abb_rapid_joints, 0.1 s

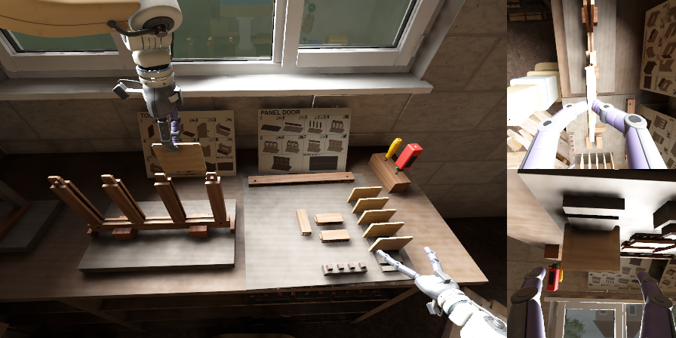R joints 21 59 -109 76 63 -13 -10, 365 -464 116, 91 5 -42, -6 100 0, 126, tips 0 -75 147, 0 74 147. L joints 123 -3 -136 57 -71 51 -34, 487 180 444, 0 5 -100, 100 3 0, 1, tips 0 7 145, 0 -10 146. Torso joints 712. Base. Head 0 46. Camera 96 -3 763, 69 0 -72, 0 -100 0
T_ROB_R: MoveAbsJ [21.2,59.1,-109.1,75.5,62.8,-12.7,-10.3], vmax, fine, tool0;
T_ROB_R: g_MoveTo 126.1;
T_ROB_R: Set_thumb [0.0,-74.7,146.6];
T_ROB_R: Set_index [0.0,74.0,146.9];
T_ROB_L: MoveAbsJ [123.2,-2.8,-136.3,57.5,-71.4,51.2,-34.3], vmax, fine, tool0;
T_ROB_L: g_MoveTo 0.8;
T_ROB_L: Set_thumb [0.0,7.0,145.2];
T_ROB_L: Set_index [0.0,-10.4,146.0];
Set_torso [711.8];
Set_base [0.0,0.0,0.0];
Set_head [-0.1,45.8];

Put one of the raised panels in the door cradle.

T_ROB_R: MoveAbsJ [20.8,59.1,-109.6,75.8,64.5,-9.6,-11.2], vmax, fine, tool0;
T_ROB_R: Set_index [0.0,73.8,147.1];
T_ROB_L: MoveAbsJ [124.4,0.0,-131.7,64.6,-70.5,45.7,-33.9], vmax, fine, tool0;
T_ROB_L: g_MoveTo 0.0;
T_ROB_L: Set_thumb [0.0,-22.1,126.1];
T_ROB_L: Set_index [0.0,33.4,113.0];
Set_base [0.2,-0.1,0.0];
